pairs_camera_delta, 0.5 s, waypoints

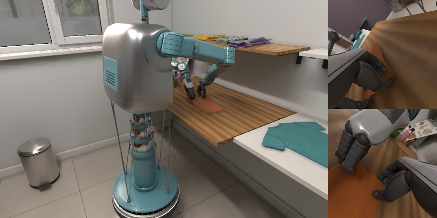R 273 -91 1479, 5 92 39, -32 -36 88, 30, tips 15 24 124, 21 70 125, 4 68 126. L 187 -82 1457, 16 92 37, -32 -30 90, 23, tips 15 -28 124, 21 -66 125, 4 -66 126. Base. Camera 1328, -2 -91 -41

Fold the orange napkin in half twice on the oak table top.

R: position x=+3 y=+4 z=-6 rotation rx=-0.2 ry=+0.1 rz=+0.0 grip=-15 thumb thumb_x=+0 thumb_y=+6 thumb_z=+0 index index_x=+0 index_y=-9 index_z=+0 middle middle_x=+0 middle_y=-11 middle_z=+0 | L: position x=+2 y=+2 z=-5 rotation rx=-0.1 ry=+0.0 rz=+0.0 grip=-18 thumb thumb_x=+0 thumb_y=-9 thumb_z=+0 index index_x=+0 index_y=+11 index_z=+0 middle middle_x=+0 middle_y=+11 middle_z=+0 | base forward=+0 left=+0 turn_left=+0.0
